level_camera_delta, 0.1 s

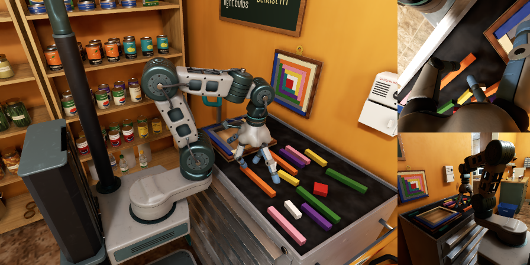R 167 550 669, -2 100 0, 87 2 49, 28, tips 0 -23 157, 123 0 138, 0 24 157, -124 0 138. Base. Camera 1567, -1 54 84, 100 2 0

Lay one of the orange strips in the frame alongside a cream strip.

R517513466500500498499t500501500i500500500m500499500r501500501 B500500500
